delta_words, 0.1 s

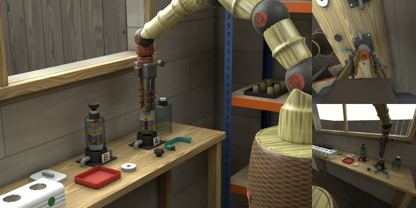R -51 525 2013, 0 100 0, -62 0 78, 32. Base. Camera 695, -1 25 97, 100 2 0

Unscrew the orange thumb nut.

R up 1 away 1 ccw 32 close 12 B500500500
